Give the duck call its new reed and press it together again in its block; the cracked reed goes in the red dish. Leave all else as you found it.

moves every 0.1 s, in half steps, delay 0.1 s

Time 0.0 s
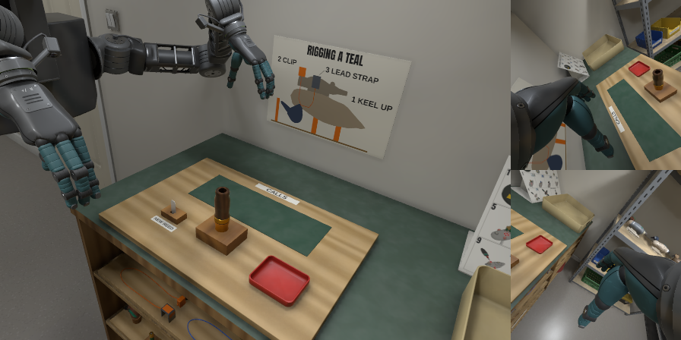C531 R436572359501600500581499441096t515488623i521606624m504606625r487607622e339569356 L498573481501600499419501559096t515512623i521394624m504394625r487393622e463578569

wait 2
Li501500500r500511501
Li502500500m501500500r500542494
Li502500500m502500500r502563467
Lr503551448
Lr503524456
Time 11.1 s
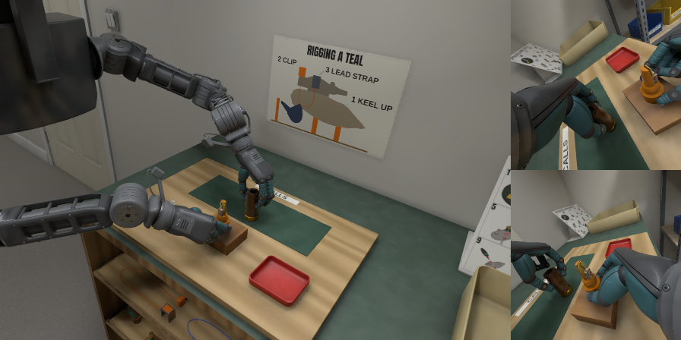C531 R487637415548558566582499442014t516527624i515567625m506545562r490543556e355619382 L507633438501600499419501559031t516479625i524432626m507433625r489457556e465600541

Lt500509500i500488500m500487500r500501502
Lt500513500i500484500m500484500r501502506
L500500500t500509500i500489500r501503507
Lt500504500r501502506
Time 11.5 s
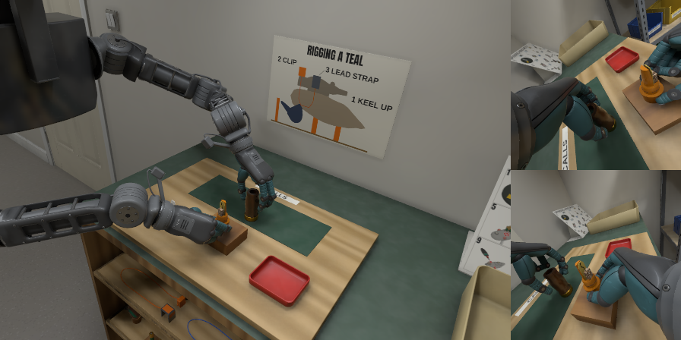C531 R487637415548558566582499442014t516527624i515567625m506545562r490543556e355619382 L507634438501600499419501559051t516487625i524421626m507421625r489458558e465600541

Lm500499500r500501504
Lr500500503
L499488502
L500468500
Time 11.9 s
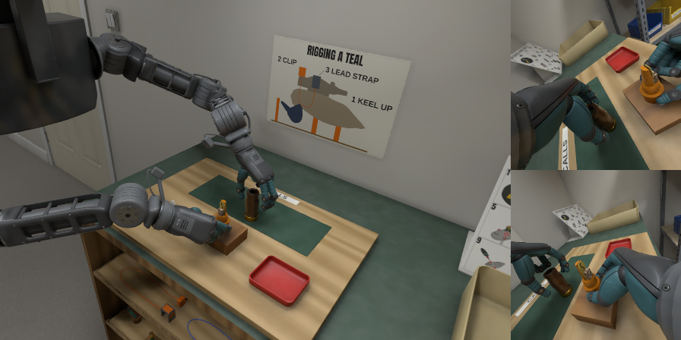C531 R487637415548558566582499442014t516527624i515567625m506545562r490543556e355619382 L507634438501600499419501559061t516491625i524416626m507416625r490460565e465600541

L498446499
L495430496
L490434487502502501500
L480450475502506501500
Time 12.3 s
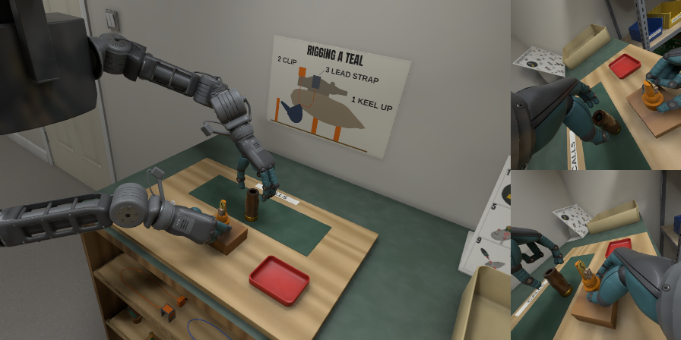C531 R487637415548558566581499442014t516527624i515567625m506545562r490543556e355619382 L507623438501600499419501559061t516491625i524416626m507416625r490460566e466597539

L478472474502506501500
L486490486
hold
hold
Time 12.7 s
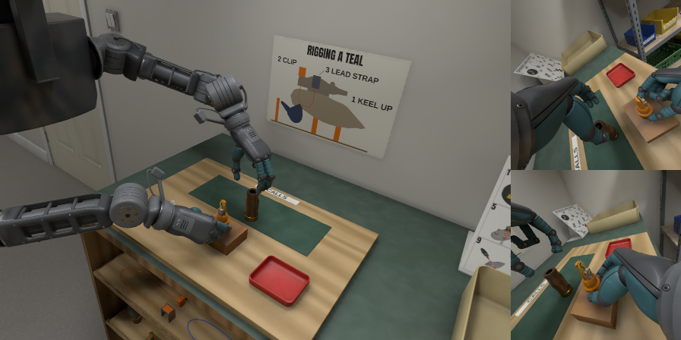C531 R487637415548558566582499442014t516527624i515567625m506545562r490543556e355619383 L503616433500600500421500561061t516491625i524416626m507416625r490460566e467594535

Li500499500m500501500
Rt500533486 Lt499505500i498494500m499512496
Lt499512500i495486500m498529481
Lt500518499i494482499m499535463
Lt500516498i493485498m501526461
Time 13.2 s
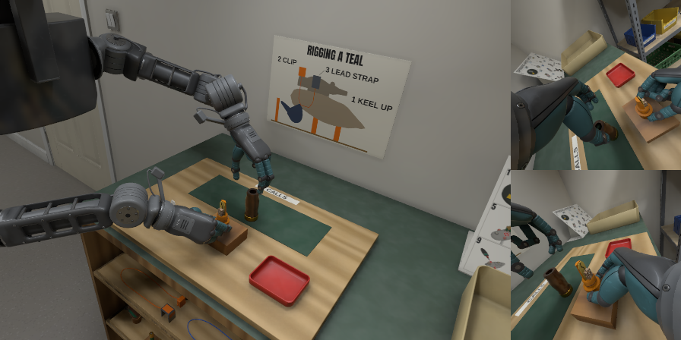C531 R487637415548558566582499442014t515527624i515567625m506545562r490543556e355619382 L503616433500600500421500561062t515496625i522409626m505430619r490460566e467594535

Li496493498m501512472
Lm501504488
Lm500502493
Lm500500495
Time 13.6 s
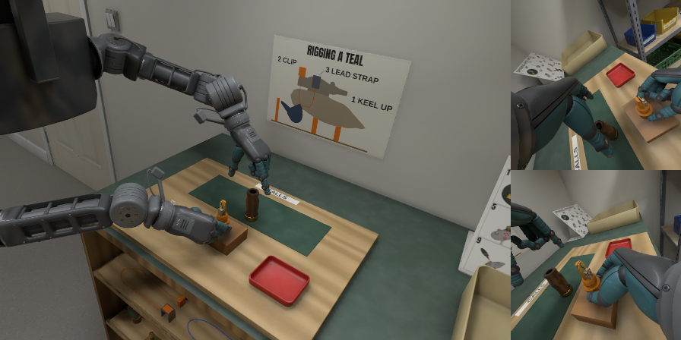C531 R487637415548558566581499442014t515527624i515567625m506545562r490543556e355619383 L503616433500600500421500561071t515512623i515395624m506456579r490460566e467594535

L496500498t500489501i500512501
L492500493
L488500487t500486501i500513501
L483498482t500488500i500512500
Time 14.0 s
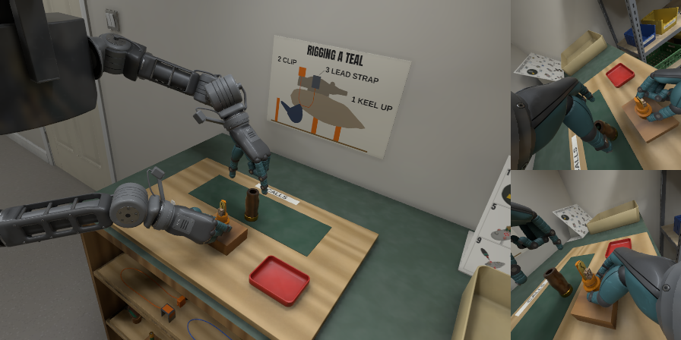C531 R487637415548558566581499442014t515527624i515567625m506545562r490543556e355619382 L503616433500600500421500561058t515503624i515405625m506456574r490460566e467594534

L481498479t500488500i500512500
L476498473t500488500i500511500e501494477
L474498470t500489500i500512500
L471496466t500490500i500512500
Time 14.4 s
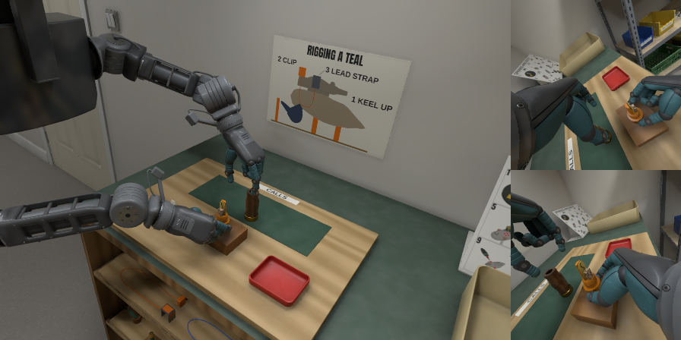C531 R487637415548558566581499442014t515527624i515567625m506545562r490543556e355619383 L499615428500600500421500561037t515489624i515419625m506456574r490460566e467594530

L468496463t500491500i500505500
L468498463t500495500i500502500
L471504466t500497499i500507499
L475512472t500497500i499503500
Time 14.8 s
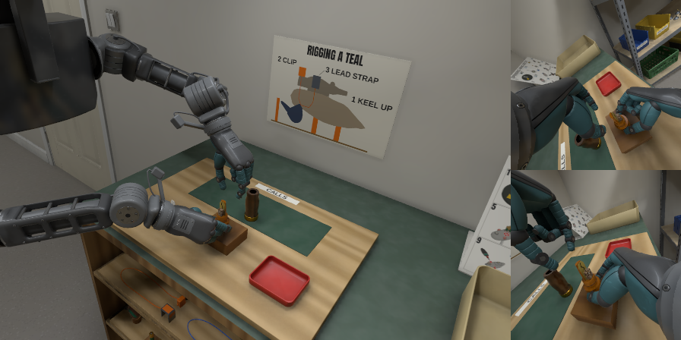C531 R487637415548558566581499442014t515527624i515567625m506545562r490543556e355619383 L492614420500600500421500561021t515478625i515428626m506456574r490460566e466594523

L481520479t500495499i500506499
L486528486t501487497i501511497m500500497r500500497
L492530493t500498500i500503500m500500501r499500500
L494528498t500503501i500496501m500500501r500500501
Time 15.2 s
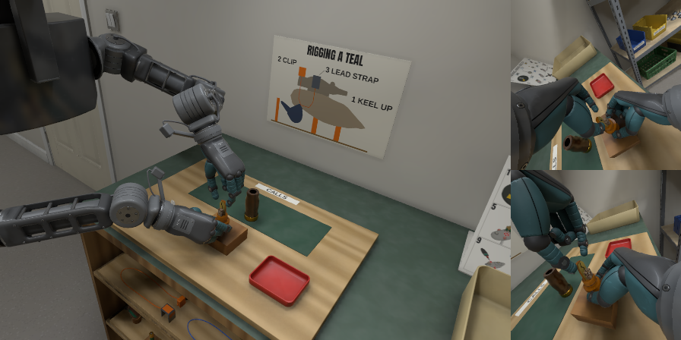C531 R487637415548558566581499442014t515527624i515567625m506545562r490543556e355619383 L488618415500600500421500561011t515472623i516436624m506456573r490460565e465596519

L497524501i499492502
L500520500499502502500
L500516500
L500512500
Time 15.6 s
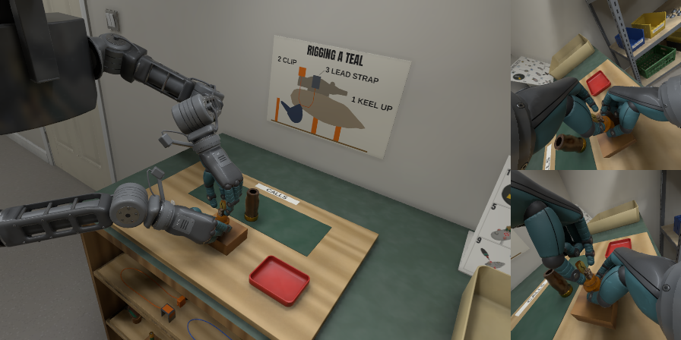C531 R487637415548558566581499442014t515527624i515567625m506545562r490543556e355619382 L487623415500600500421500562015t515475624i515432626m506456574r490460566e464598519

L499510502
hold
hold
L498500499
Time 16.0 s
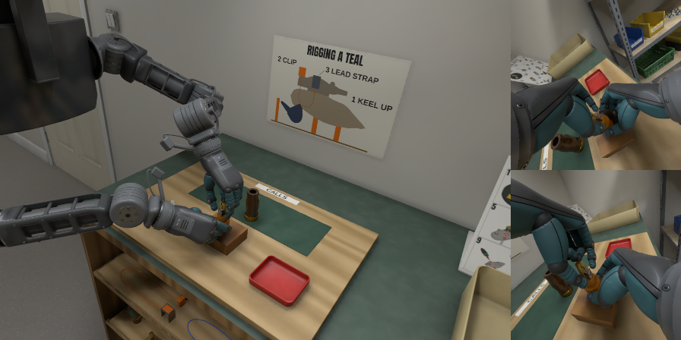C531 R487637415548558566581499442014t515527624i515567625m506545562r490543556e355619382 L487625415499600500421500562016t515475624i515432626m506456574r490460566e464599520

Rt499533486
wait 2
Lt500495500i500506500
L498500499501498498500
Lt500495500i500507500
Lt500496500i501507500
Lt500496500i501507500
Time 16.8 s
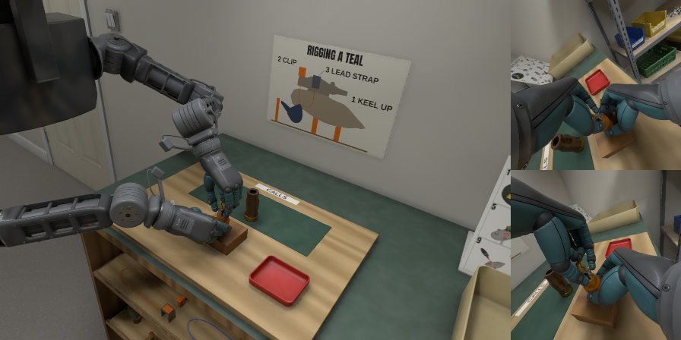C531 R487637415548558566581499442014t515527624i515567625m506545562r490543556e355619382 L487625415500600500421500561009t515470624i515437626m506456574r490460566e464599519

Lt500496500i501507500
Lt500496500i501506500
Lt500499500i500503499
Lt501490497i502513495m500500499r500500499
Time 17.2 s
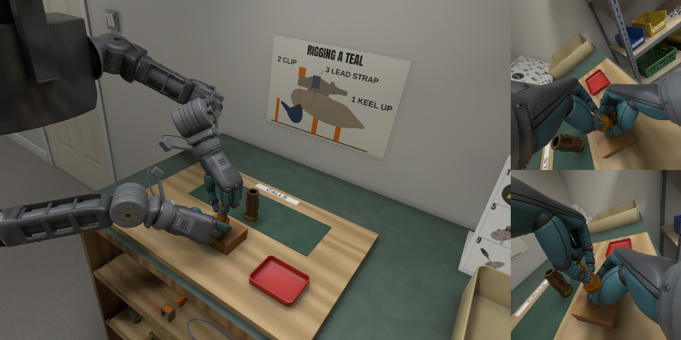C531 R487637415548558566581499442014t515527624i515567625m506545562r490543556e355619383 L488625415500600500421500561002t515467625i516443627m506456574r490460566e464599519

Lt502479492i504523489m500500497r500500497
L497496501t503471487i506528484
L497490501i505527485m500500497r500500497
L497486501t503473488m500500497r500500497
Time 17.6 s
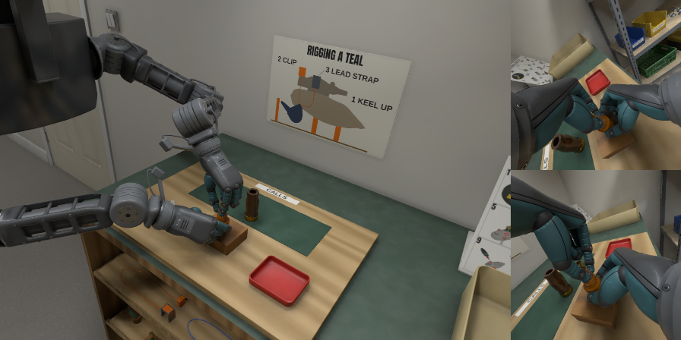C531 R487637415548558566581499442014t515527624i515567625m506545562r490543556e355619383 L488625415500600500421500561000t515466624i516445626m506456572r490460564e464599519

L499486502m500500497e505486498
L499490502t503474489m500500497r500500497
hold
Lm500500497r500499497
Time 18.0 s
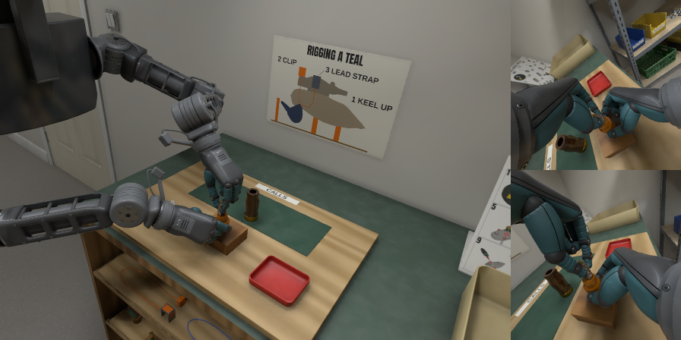C531 R487637415548558566581499442014t515527624i515567625m506545562r490543556e355619383 L488622415500600500421500561000t515465624i517445626m506456568r490460560e465597519

hold
Lt503476490i504526487m500500497r500499498
L498498499t503481493i503522490m500500497r500499498
L498494499t503484494i503519492m500499498
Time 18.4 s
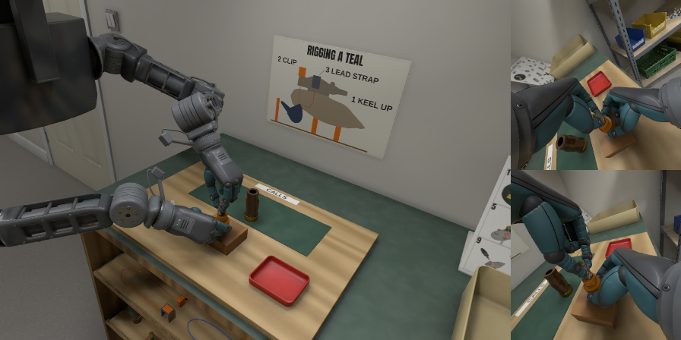C531 R487637415548558566581499442014t515527624i515567625m506545562r490543556e355619383 L487622415500600500421500561000t515465624i517445626m506456565r490459557e465597519

L500492500t502486495i502517493r500499499
L500494500t502491497i501510496m500499499r499499499
hold
hold
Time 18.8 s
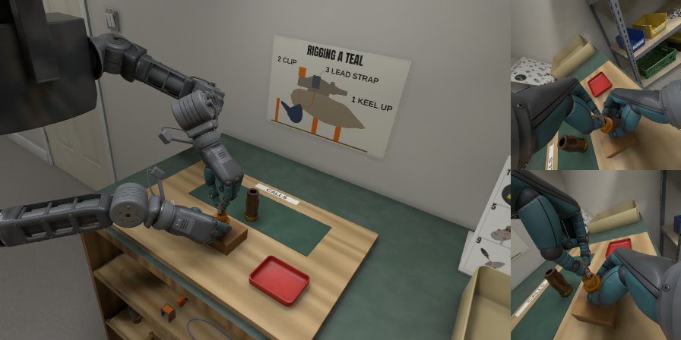C531 R487637415548558566581499442014t515527624i515567625m506545562r490543556e355619383 L488621415500600500421500561001t515466624i516445626m506455563r490457556e465596519

Lt501491498
hold
L497498501
L498480499
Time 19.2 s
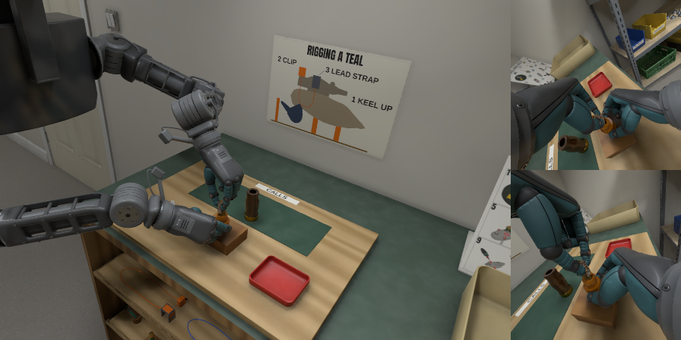C531 R487637415548558566581499442014t515527624i515567625m506545562r490543556e355619383 L488621415500600500421500561002t515467624i516445626m506455563r489457555e465596519

L499462502
L509454515
L519464532499500497500
L525504538497500497500
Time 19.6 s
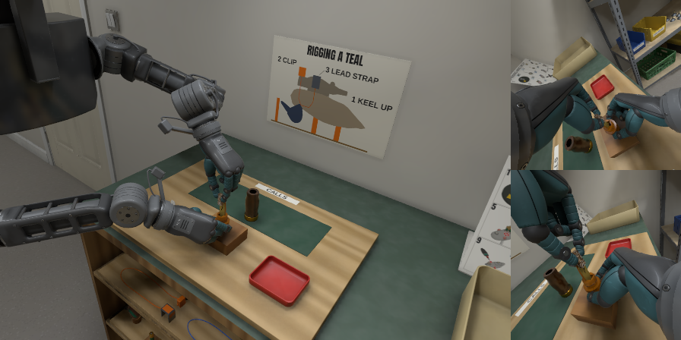C531 R487637415548558566581499442014t515527624i515567625m506545562r490543556e355619383 L488614416500600500421500561002t515467624i516445626m506455563r489457555e466594519

L520550534497500497500t501489497
L509574519
L500576504
L496566498e494520510
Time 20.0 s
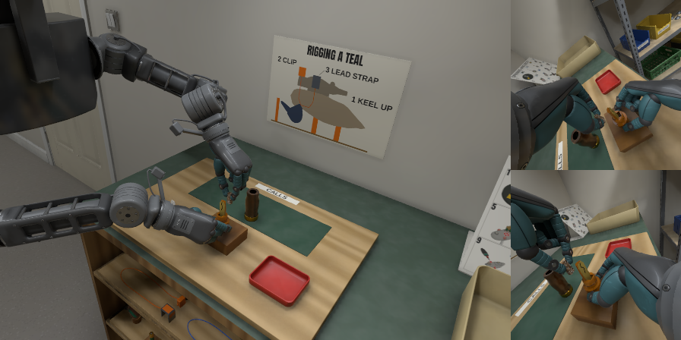C531 R487637415548558566581499442014t515527624i515567625m506545562r490543556e355619382 L493621423503600498421503561002t515467624i516445625m506455563r489457555e465597527

L496554498
L498538499
L498528499
hold
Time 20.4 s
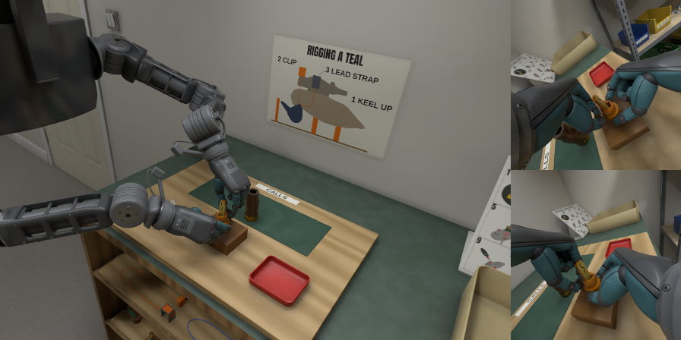C531 R487637415548558566581499442014t515527624i515567625m506545562r490543556e355619382 L492632422503600498421503561002t515467624i516445625m506455563r489457555e464601528

L497506501
L497504501
hold
Lt501490497i501509497
Lt501495499i500501500m500500501
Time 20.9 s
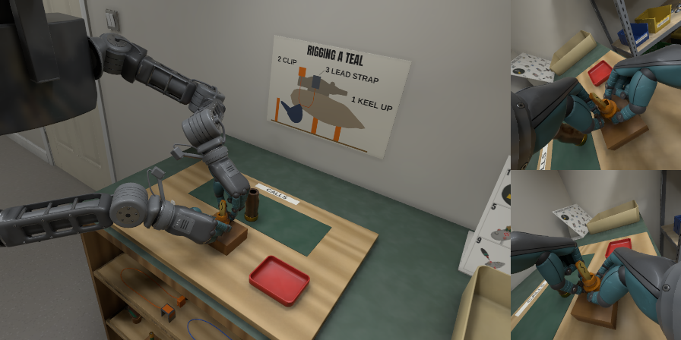C531 R487637415548558566581499442014t515527624i515567625m506545562r490543556e355619382 L492634422503600498421504561002t515467624i516445625m506455563r489457555e464602529

Lt500512502i499481503m500501503r501500502
Lt499531502i497462501m500501504r501501505
Lt499541499i498457498m500501505r500500507
Lt500532497i500473497m500501508r500502508
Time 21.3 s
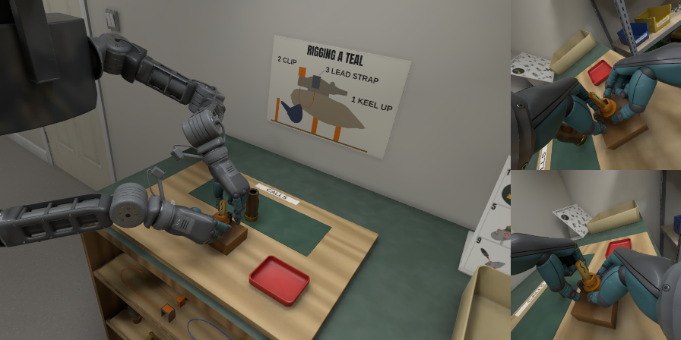C531 R487637415548558566581499442014t515527624i515567625m506545562r490543556e355619382 L492634422503600498421503561034t515486627i514418628m506456566r490458559e464602529

Lt501518497i502484496m500501507r500502506
Lt500509498m500500505
Lt500504499
hold
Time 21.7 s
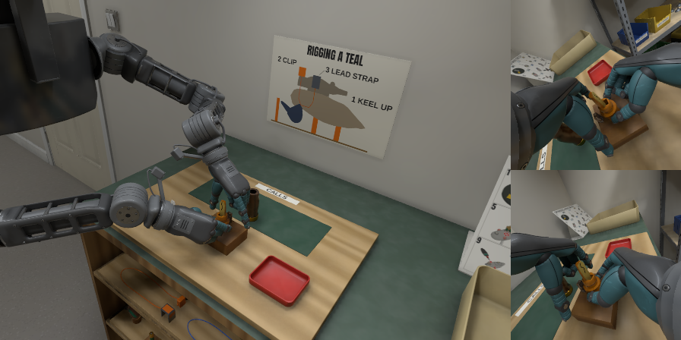C531 R487637415548558566581499442014t515527624i515567625m506545562r490543556e355619382 L492634422503600498421503561070t515512623i515395624m506457574r490460566e464602529

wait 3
L498496499t500495501i499510502
L498492499t500488502i499518497
L500486500t500487501i500517496
L499484502500498500500t500488499i500514487
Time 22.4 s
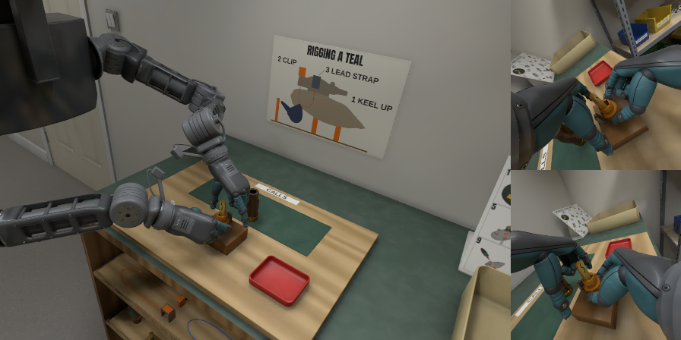C531 R487637415548558566581499442014t515527624i515567625m506545562r490543556e355619382 L492633422503600498421503561061t515507624i515405625m506457574r490460566e464602528

Rt501534486 L497480501t500490493i501512486
L498476499t500489486i501510489
L498474499498498499500t501490484i502510495
L498474499t501489488i501509499
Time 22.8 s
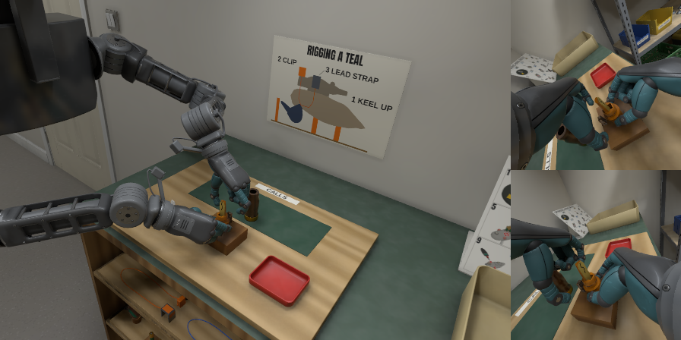C531 R487637415548558566581499442014t515527624i515567625m506545562r490543556e355619382 L492629422503600498420503560036t516491618i516424609m506457574r490460566e464600528

L495476496t501488494i501505499
L493480491500498500500t501489498i501504500
L490488487t500497500i500502500
L489496485
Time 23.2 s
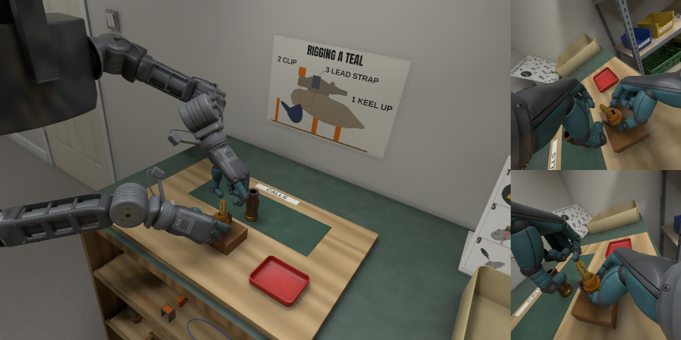C531 R487637415548558566581499442014t515527624i515567625m506545562r490543556e355619382 L491624421503600497420504559018t517477607i517432608m506457574r490460566e465599526

L488502487t500499500
L490504487500498500500t500497500
L491504490t500500499i500502499
L493502491t500498499i500504499m500500499r500500499
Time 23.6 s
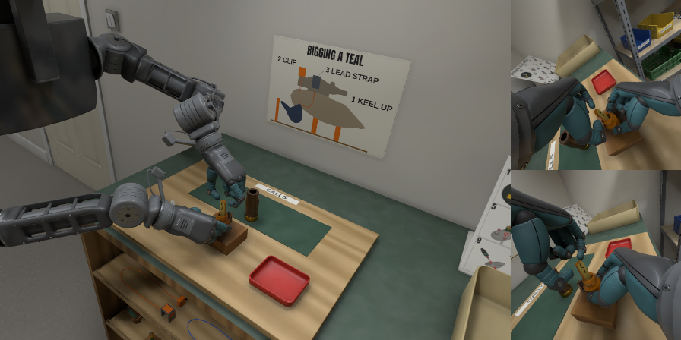C531 R487637415548558566581499442014t515527624i515567625m506545562r490543556e355619382 L489623418503600497419504558015t517475607i517433608m506457574r490460566e464599523

L494502493t500499500i500501500m500500501r500500501
L494502493t500496499i500502499m500500499r500500499
Lt501499500i500498500m500500501r500500501
hold
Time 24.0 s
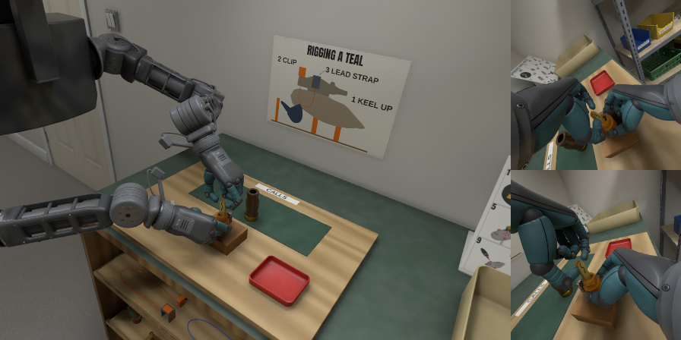C531 R487637415548558566581499442014t515527624i515567625m506545562r490543556e355619382 L488624416503600497419504558012t517473606i518435607m506457574r490460566e464599521

hold
Lt500496501i500504501
L500502500t500495500
Li500505500
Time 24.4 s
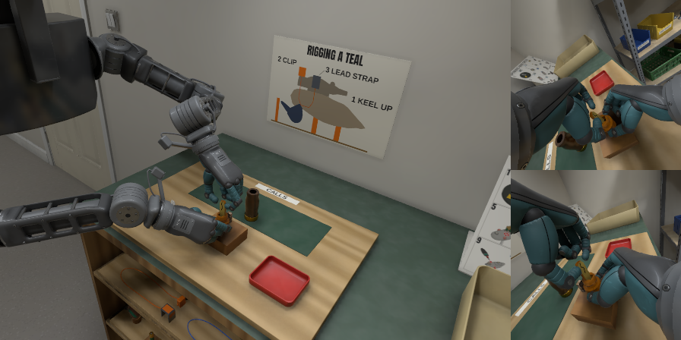C531 R487637415548558566581499442014t515527624i515567625m506545562r490543556e355619382 L488624416503600497419504558010t518471607i518436608m506457574r490460566e464599521

Li501505500
Lt500499500i501505500
Lt500502500i501505500
Lt500501500i500502499
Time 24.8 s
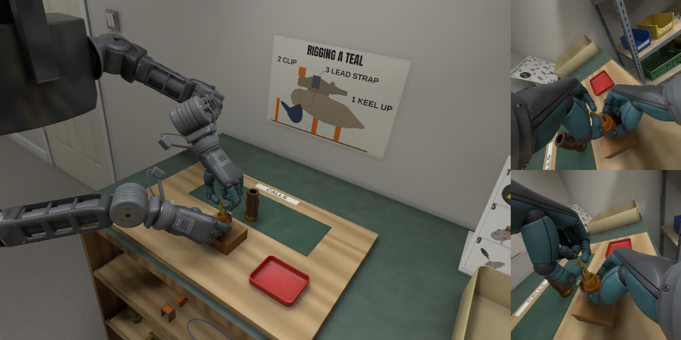C531 R487637415548558566581499442014t515527624i515567625m506545562r490543556e355619382 L488624416503600497419504558004t518468606i518441609m506457574r490460566e464599521

Lt500497498i500504497m500500498r500500498
L497502501t501492496i501507495m500500497r500500497
Lt501491496i502508495m500500497
Lt501491496i502511495m500500497r500500497
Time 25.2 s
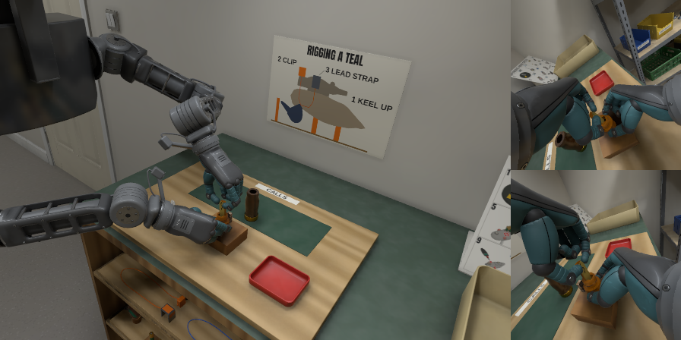C531 R487637415548558566581499442014t515527624i515567625m506545562r490543556e355619382 L488624416503600497419504558004t518467606i518441608m506457572r490460564e464599521

Lm500500497r500500497
Lm500500497
Li502511494m500500497r500500497
hold
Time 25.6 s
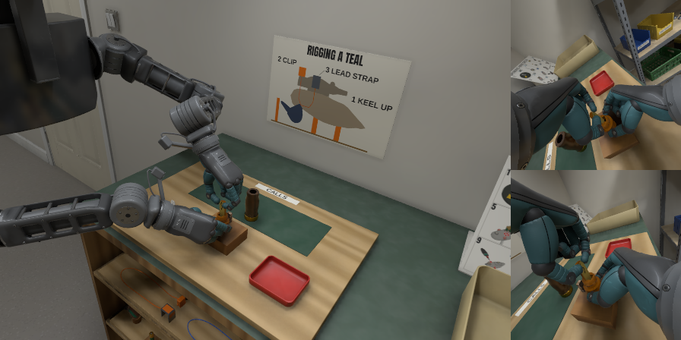C531 R487637415548558566582499442014t515527624i515567625m506545562r490543556e355619382 L488624416503600497419504558004t518468607i518441609m506457569r490460561e464599521

Lm500500497r500499497
Lt501488494i503513492m500500497
Lt502480488i504520486m500499498
Lt503475483i505524481m500499498r500499499
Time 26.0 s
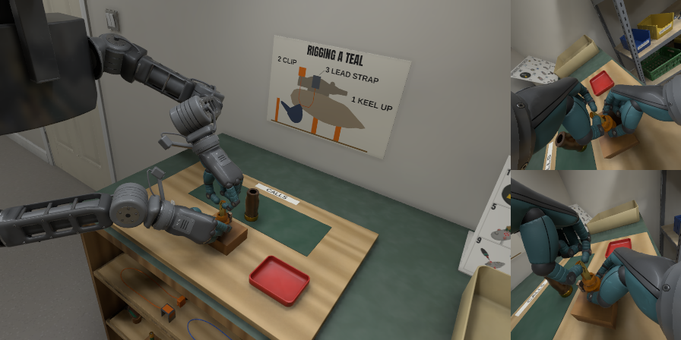C531 R487637415548558566582499442014t515527624i515567625m506545562r490543556e355619382 L488624416503600497419504558003t518467607i521442609m507456565r490459558e464599521

Lr500499499
Lt503474482i504525480
Lt504474482m500499499r500499499
hold
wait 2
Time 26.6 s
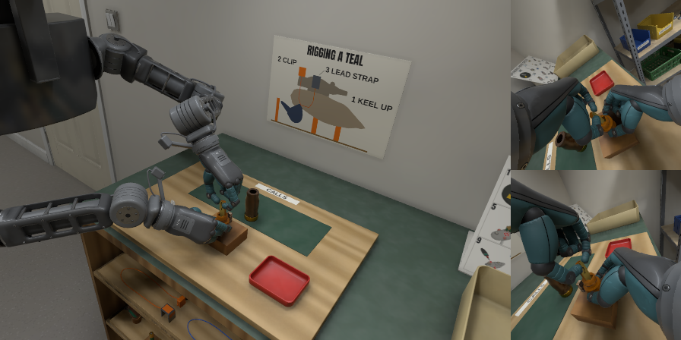C531 R487637415548558566581499442014t515527624i515567625m506545562r490543556e355619382 L488623416503600497419504558004t517467607i519441609m506454563r490457556e464599521

hold
L500500500
L500494500
L501490498
L501486498
L501484498
L501484498
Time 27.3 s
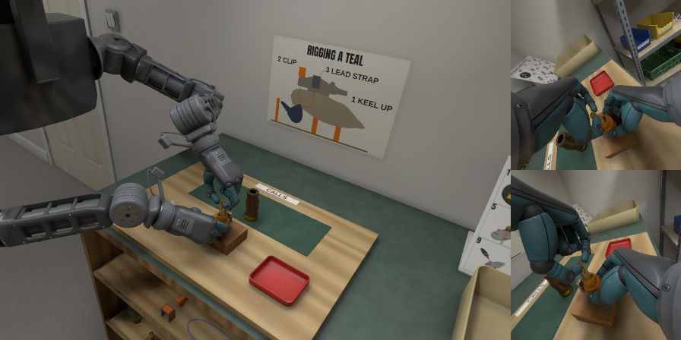C531 R487637415548558566581499442014t515527624i515567625m506545562r490543556e355619382 L488623416503600498419504558004t517467608i519442610m506454563r490457556e464599520

L501488498498500499500
L500488500
hold
hold
